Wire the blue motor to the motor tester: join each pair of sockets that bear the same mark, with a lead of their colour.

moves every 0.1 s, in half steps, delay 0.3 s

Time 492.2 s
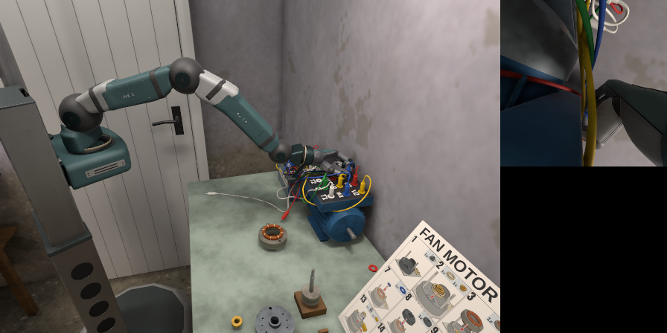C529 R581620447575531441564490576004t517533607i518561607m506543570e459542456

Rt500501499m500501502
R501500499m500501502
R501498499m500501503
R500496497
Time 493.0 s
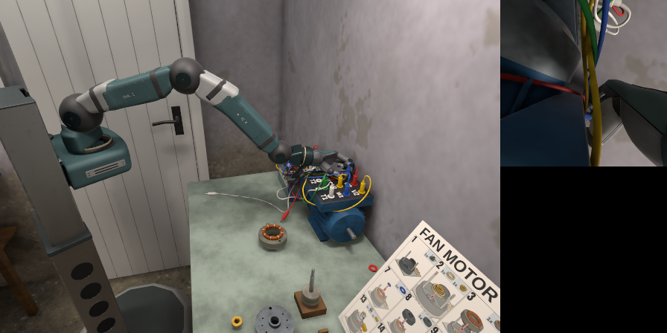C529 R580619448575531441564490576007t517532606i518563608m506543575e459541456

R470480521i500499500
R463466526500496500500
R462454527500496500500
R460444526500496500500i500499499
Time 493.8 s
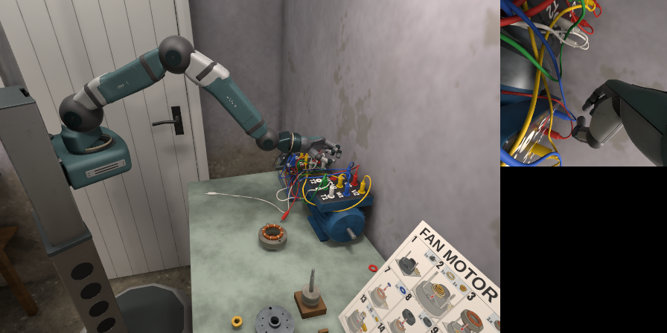C529 R568605456577531444561490579006t517532606i518562608m506543574e451524459

R501502499500500500500
hold
R497500500t500496500i500503500
R475498494496500513500
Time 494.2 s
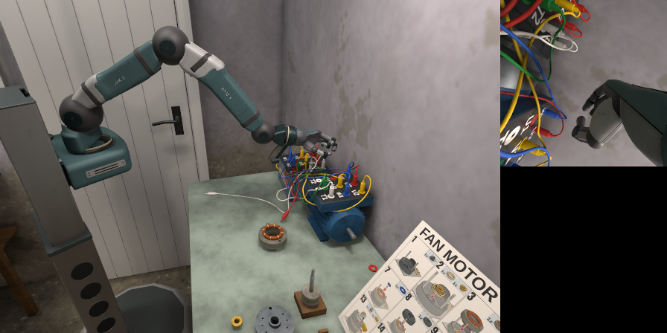C529 R568604456577531444561490579006t517532606i518562608m506543574e451523459

R445496485492500525500
R426492480490500533500
R422494479489498537500
R422498476489498537500
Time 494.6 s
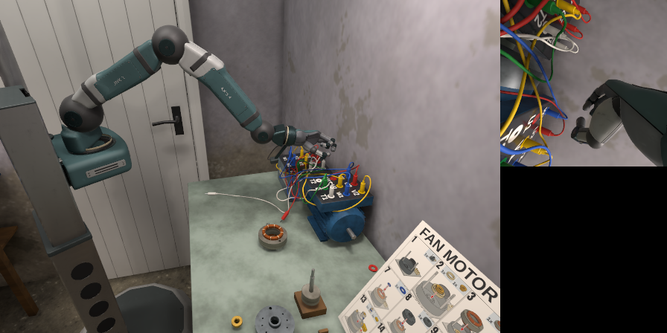C529 R564604455575535444561495579010t517529606i518565608m506543574e447517459

R422504476489498537500
R422526473490498535500
R424554472492500534500
R441564475494500528500
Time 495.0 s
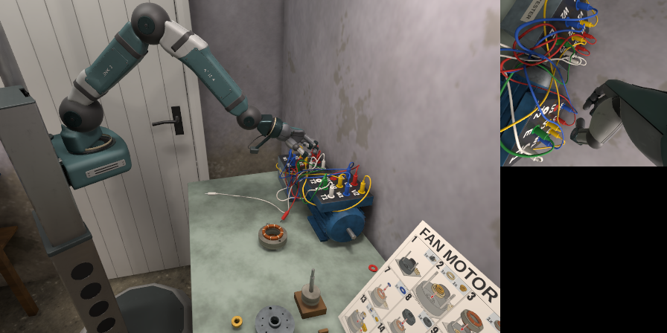C529 R547604451565548441559517579011t518528606i518565608m506543574e437505457

R458558480496500521500
R467552485497500514500
R469550486497500514500
R470550487499500513500
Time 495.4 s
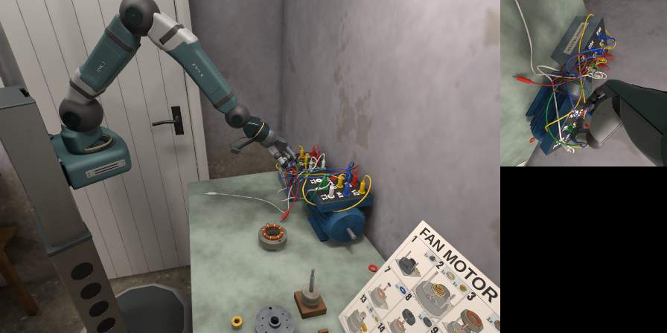C529 R533615446554558439552534578011t518528606i518565608m506543574e436504456

R473550490499500513500
R473550490499500513500
R476550490499500513500
R487558499497498511500
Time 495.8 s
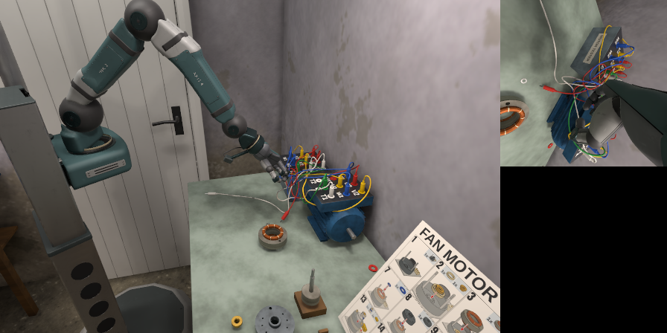C529 R526626443549562438549540578011t518528606i518565608m506543574e439508455

R503570508499494510500
R516574518499494507500
R523570523499494507500
R521554521500494506500
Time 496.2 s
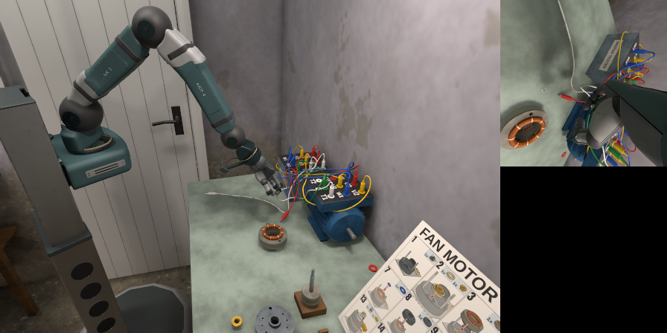C529 R522638442544565438544545578011t518528606i518565608m506543574e445515454

R516540518500496503500
R509522511
hold
hold
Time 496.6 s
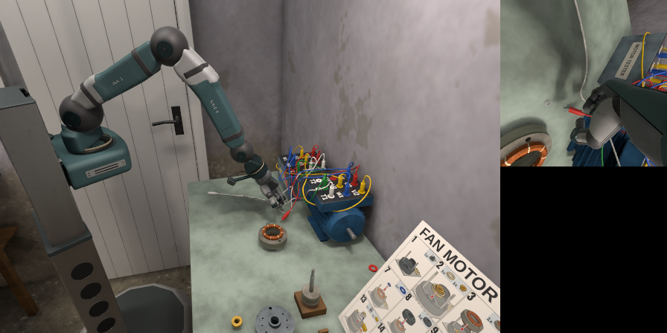C529 R526653446543567439538548579011t518528606i518565608m506543574e452525456

R499500501
Rt500502500i500499500
R504506496i500498499
R510510493i500499500
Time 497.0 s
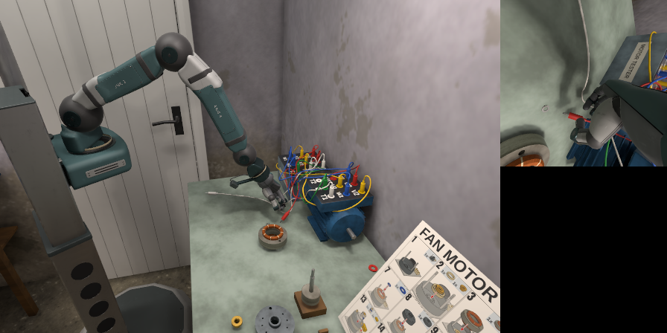C529 R527654447543567439538547579011t518528606i518565608m506543574e453526456

R517516489500502500500t500502499i500497499m500500499
R520520486t500500501i500500501m499500500
R518516487500502500500t500499501
R511510491m500500501
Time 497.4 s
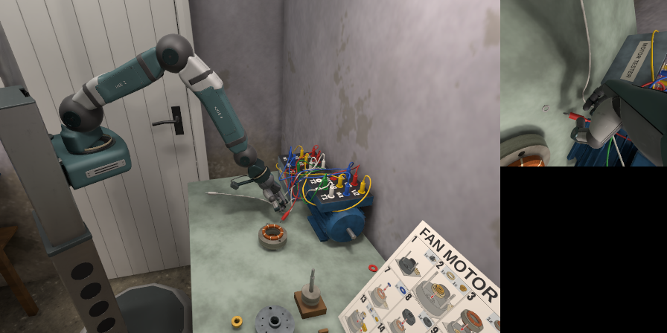C529 R529656446543567439539548579008t518530606i518564607m506543574e454529456

R507502496
R501500499500500500500
hold
hold
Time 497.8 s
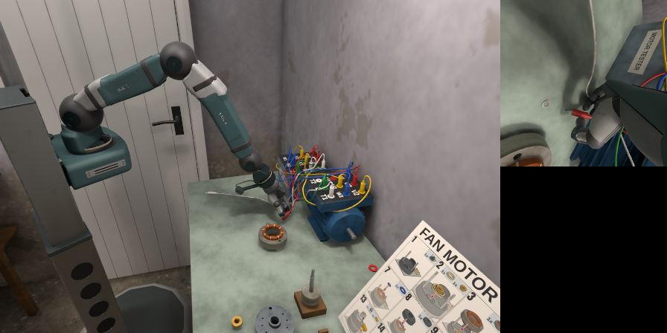C529 R531658444542567438539548579009t518530607i518564608m506543574e455532455

Rt500504500i500496500
Rt500505500i500495500
Ri501495500
Ri501494500
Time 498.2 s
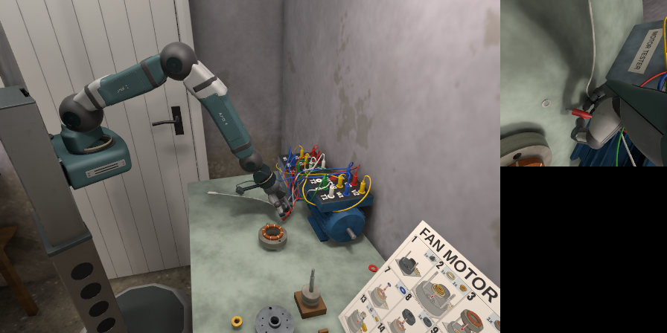C529 R531658444542567438539548579009t518530607i518564608m506543574e455532455

Rt500502500i501494500
Rt500501498i500496498m500500499
Rt501508495i502491494m500500497
Rt502514492i503487491
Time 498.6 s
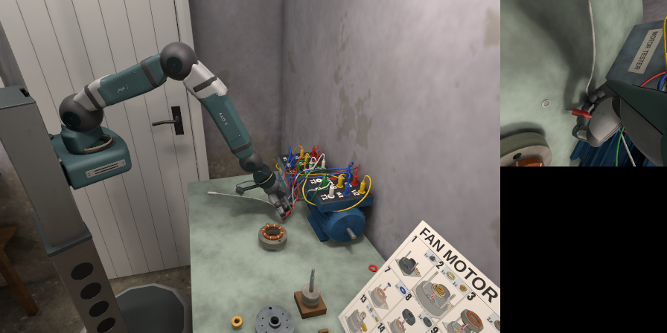C529 R531658444542567438539548579002t518534607i519557609m506543574e455532455

Rm500500497
Rm500500497
Rm500500497
Rm500500497
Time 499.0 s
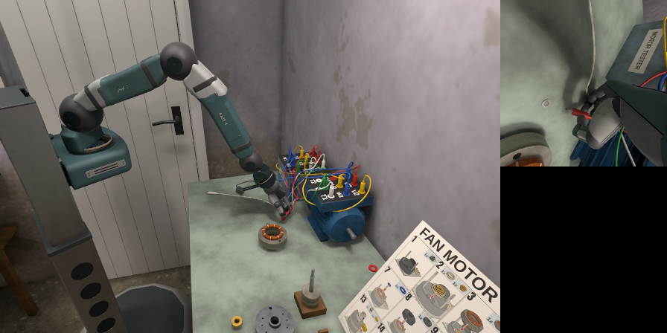C529 R531658444542567438539548579000t518534606i519556607m506543571e455532455

hold
Ri502488493m500500497
hold
Rm500500497
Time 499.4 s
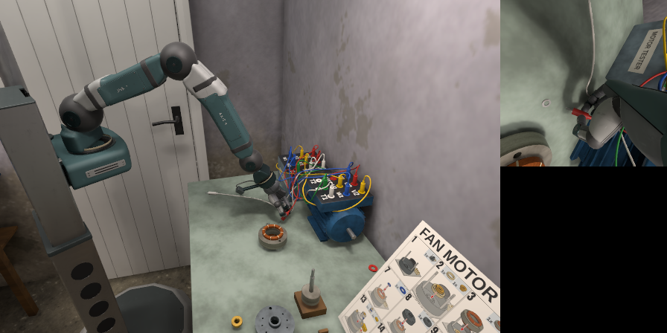C529 R531658444542567438539548579000t518534606i519556607m506543568e455532455

hold
hold
Rm500501498
hold
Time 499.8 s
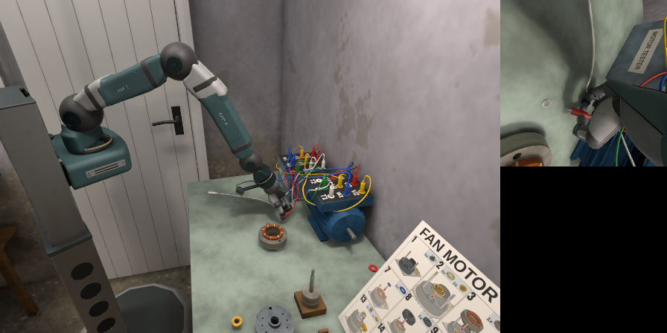C529 R531658444542567438539548579000t518535606i522555607m506543564e455532455

hold
R496492501t502515491i499486492m500501500
R490484501t502517490i500485491
R483474503
R473468504500500503500i502484490
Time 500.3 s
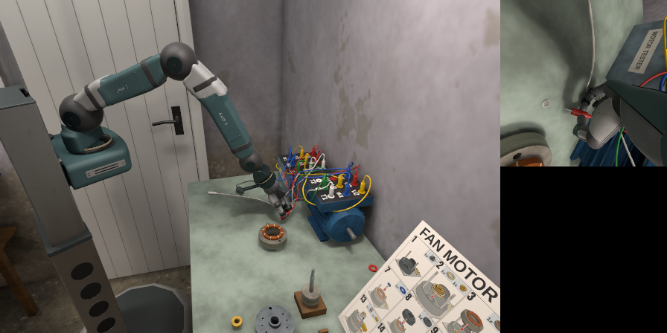C529 R531658444542567438539548579000t518535606i522555607m506545563e455531455

R458470503500502508500t502517490
R445478499503502514500
R436484496501504518500
R435486494503506520500
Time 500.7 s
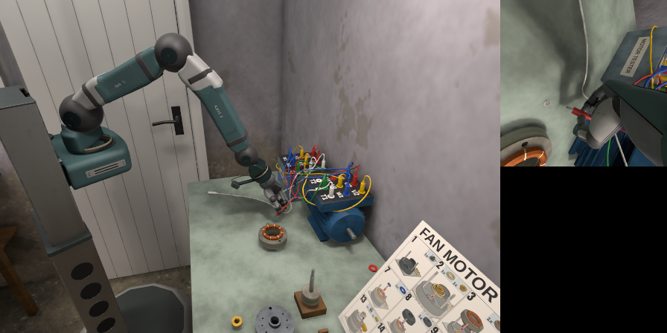C529 R525652445541568439538548579000t518535606i519555608m506545563e451524455

R435486494501506518500
R438488494503506517500
R439492493503506517500
R442496490501506516500
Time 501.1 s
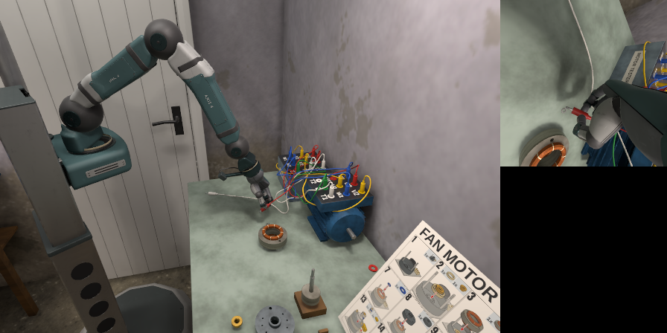C529 R509648444528574439534552578000t518535606i519555608m506545563e447516455

R441496489501506516500
R443496489503506514500
R453498493501504513500
R467498496500504508500
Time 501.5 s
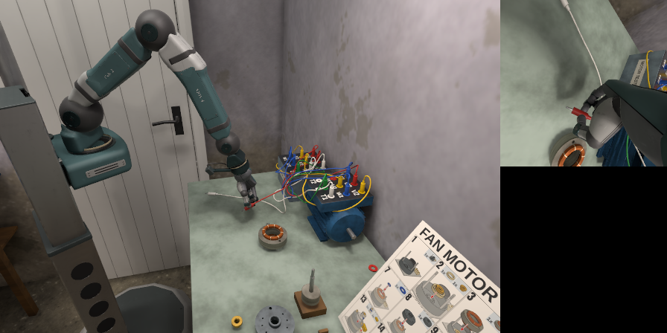C529 R498647442518577439532554578000t518535606i519555608m506545563e443511454

R483498497
R494500497
hold
hold
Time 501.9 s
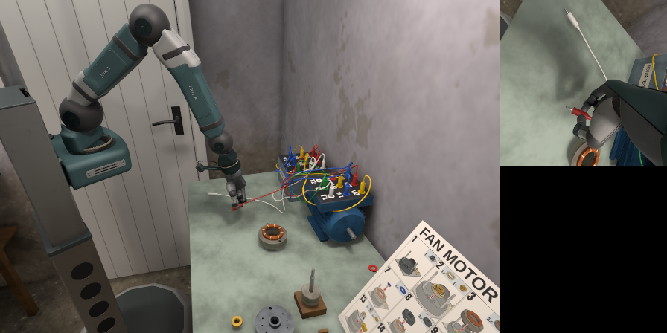C529 R490647441512578439530555577000t518535606i519555608m506545563e441509453

R514484506500498500500
R528466514500496497500
R547448521499494493500
R557436525500494492500
R564428527500494492500
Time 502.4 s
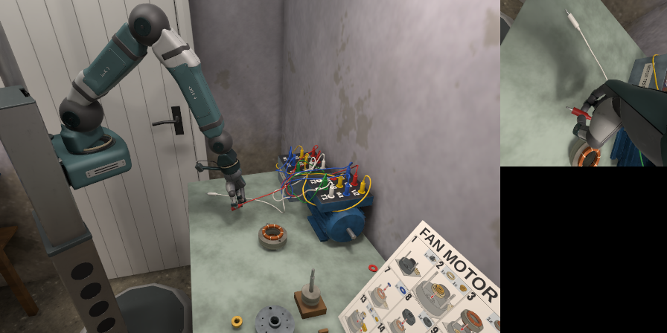C529 R493644442513578439530555578000t518535606i519555608m506545563e439508454

R565426528500494489500
R569426530501494484500
R572430527501496482500
R564444521501498482500
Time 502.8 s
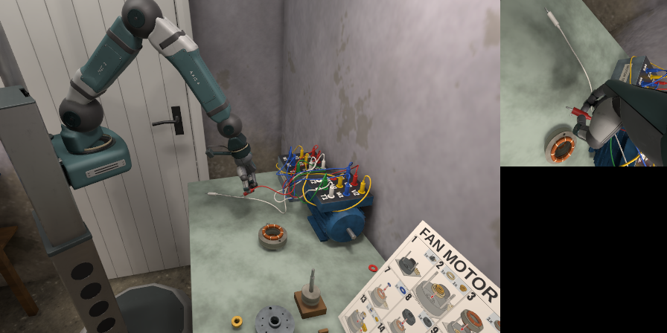C529 R506629448522577440530553579000t518535606i519555608m506545563e435503457

R554456517501500482500
R545464514503502483500
R547464513504502482500
R562454517503502475500
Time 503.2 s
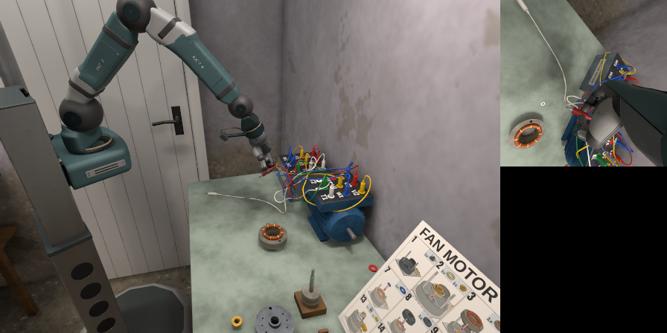C529 R520616453532574441535548580000t518535606i519555608m506545563e432501459

R578446518504502467500
R576454511506504463500
R568470500506504463500
R561480493506506460500
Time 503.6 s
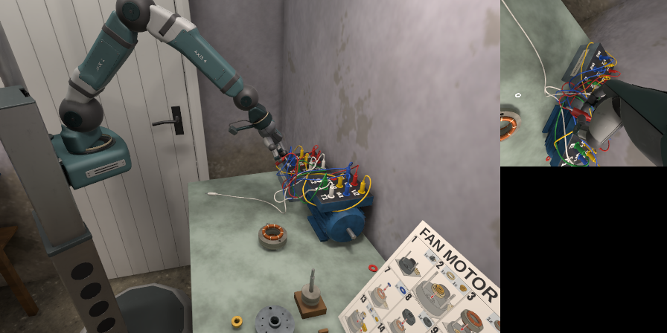C529 R534607456544569442545539581000t518535606i519555608m506545563e433501459

R555486490506506460500
R554488489506504460500
R554490489504504462500
R555496484504504462500
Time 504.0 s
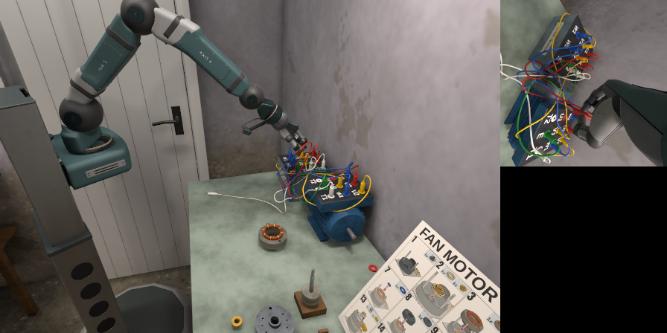C529 R547601455558559443555524580000t518535606i519555608m506545563e436504459

R554504480504506462500
R549516473504506465500
R544522470504506467500
R532522476501504473500
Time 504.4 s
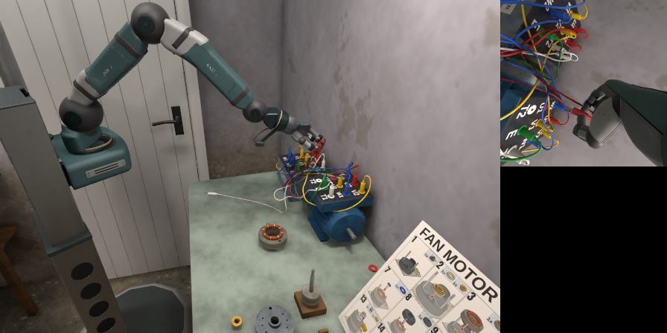C529 R559599452570543442562504578000t518535606i519555608m506545563e443512458

R523516483500502483500
R511508491500502492500
hold
hold
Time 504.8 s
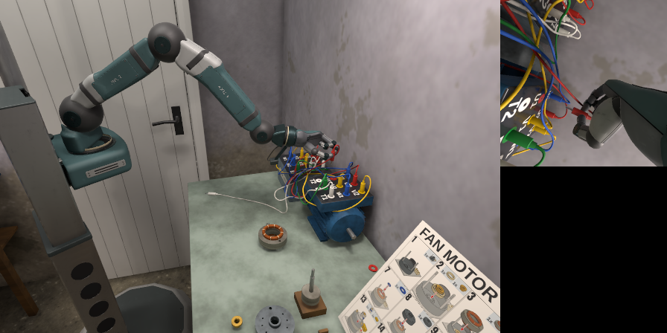C529 R568603446575528440564489576000t518535606i519555608m506545563e451523456

R496508513499498501500
R492518525500496503500
R486530534500496506500
R485540535501494507500
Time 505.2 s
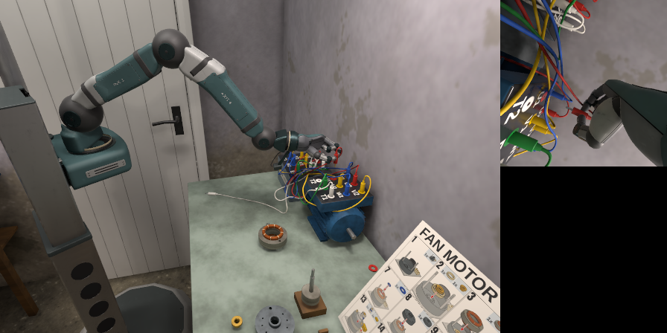C529 R569603446576527440564488576000t518535606i519555608m506545563e451524456

R490544524
R492540509
R483524497
R469510494
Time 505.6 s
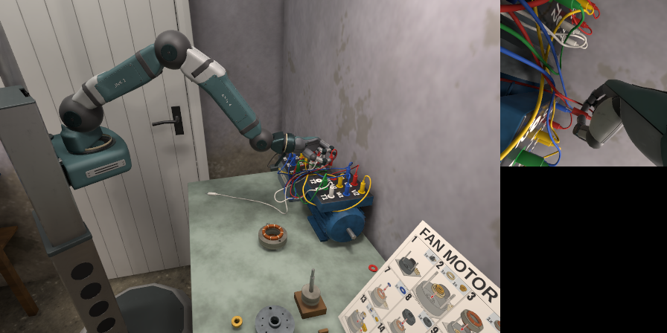C529 R566611453577530443562490578000t518535606i519555608m506545563e453527458

R465500493500500500500
R463500492500502500500
R466500492
R466498492
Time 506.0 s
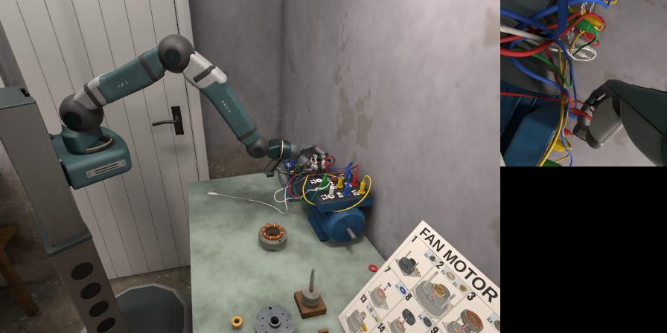C529 R561615453576530443562490578000t518535606i519555608m506545563e453526458

R473488493
R483478494
R507472493
R534470489500502500500
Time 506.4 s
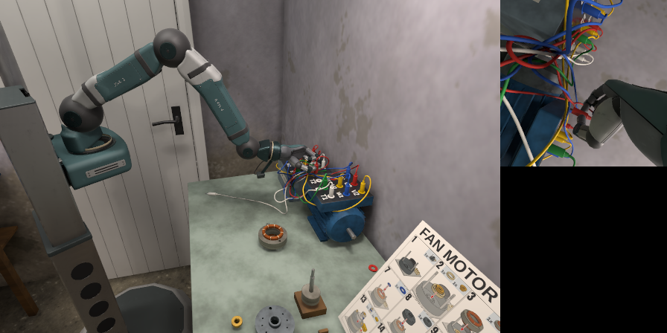C529 R554614451576530442563490577000t518535606i519555608m506545563e450522458

R557480483
R568494480500504500500
R559500483
R544500487
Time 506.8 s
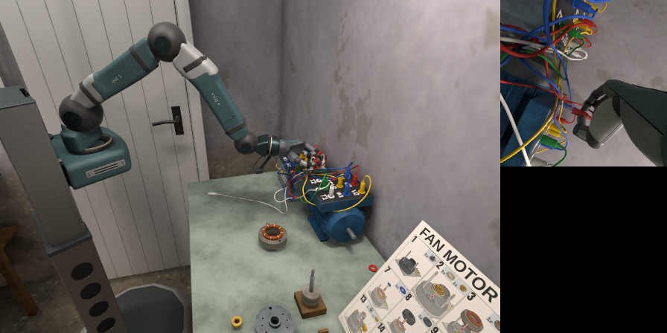C529 R559609449575530441564490576000t518535606i519555608m506545563e450521457

R521498493
R507498499500500500500
hold
hold
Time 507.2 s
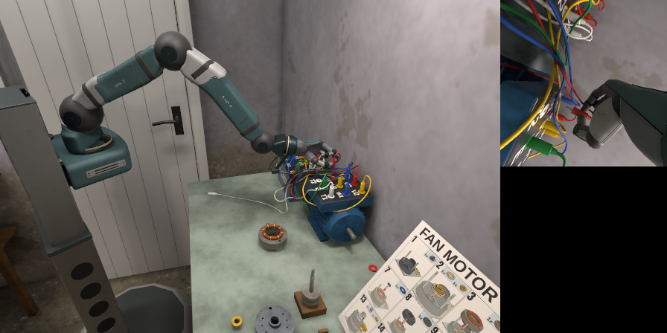C529 R569609445574530440565490575000t518535606i519555608m506545563e453526455

R490502513500498500500
R480504526500496500500
R473510533500494500500
R473518535499494499500
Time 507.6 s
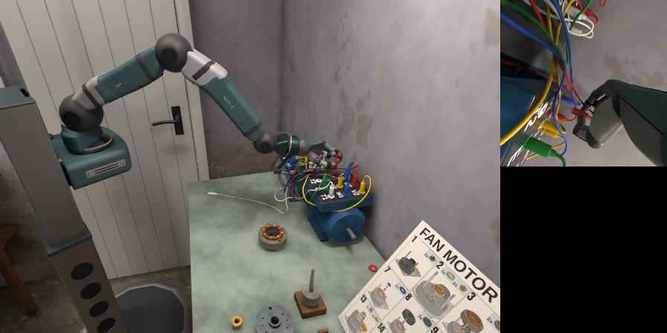C529 R568609447575530441564490576000t518535606i519555608m506545563e453526456

R482530524
R490536507
R484524499
R473508496
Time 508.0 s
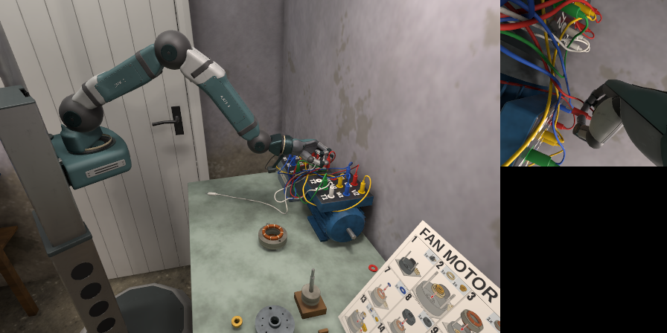C529 R564612453577530443562490578000t518535606i519555608m506545563e453526458

R466500494
R466500492500502500500
R467500490
R466500492
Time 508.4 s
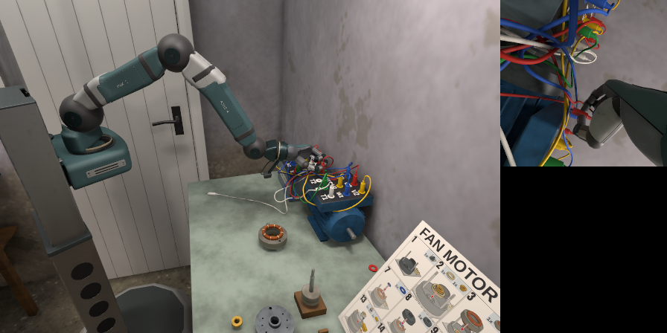C529 R559616453577529443562490578000t518535606i519555608m506545563e452526458

R466500492
R466498492500502500500
R473494493
R480484494
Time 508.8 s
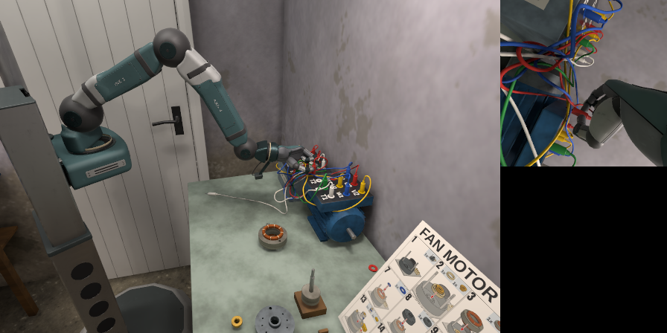C529 R551616451576529442562490577000t518535606i519555608m506545563e450522458

R499472496
R521464496
R548474491500502500500
R565490489
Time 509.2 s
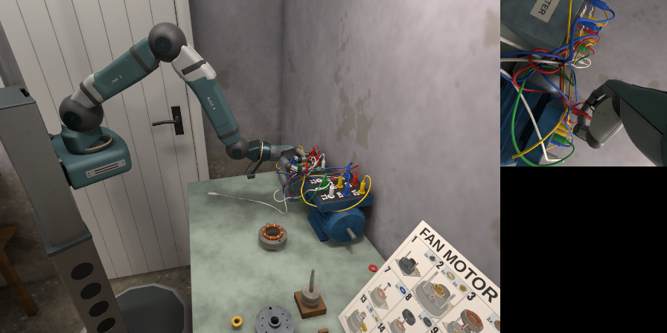C529 R547614450576530442563490577000t518535606i519555608m506545563e448518457

R572498487500502500500
R569498487500502500500
R557498489
R540498491
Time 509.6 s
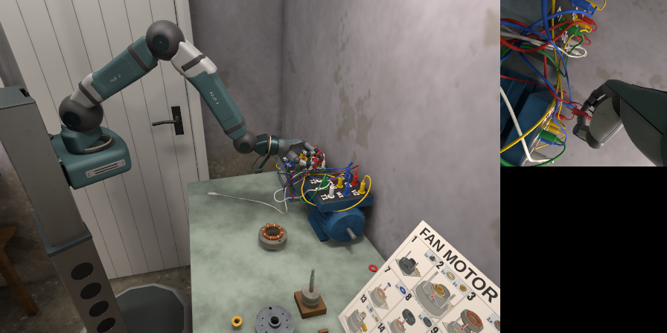C529 R560609447575530441564490576000t518535606i519555608m506545563e450522456

R521500496
R506500500500500500500
hold
R500498503
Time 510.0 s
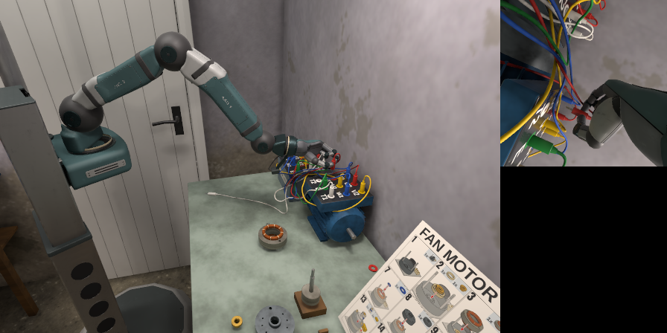C529 R569609445574530440565490576000t518535606i519555608m506545563e453527455

hold
R501504501
R503508503
R503514503
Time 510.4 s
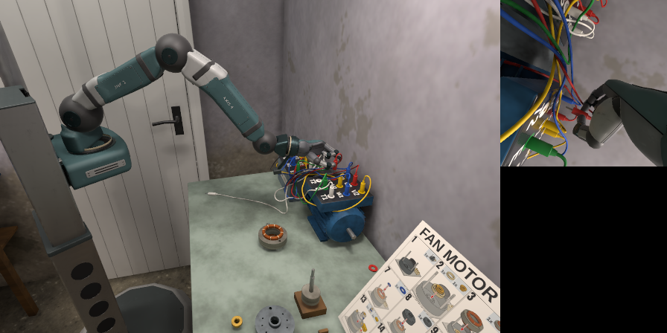C529 R569609446574530440565490576000t518535606i519555608m506545563e453527456

R501516501499500501500
R497516500
R496514499
R499514499
